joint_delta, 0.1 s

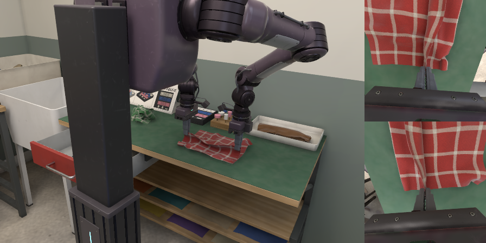R joints 77 28 -115 87 -58 -10 57, 451 -130 870, 1 0 -100, 100 4 1, 2. L joints 77 25 -116 88 -58 -11 64, 442 113 869, 1 0 -100, -100 -4 -1, 2. Torso joints 875. Base. Camera -536 -554 1404, 76 53 -38, 58 -81 2

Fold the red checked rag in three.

R523515513533470507516501 L523514514534472508517498 T501 B500500500
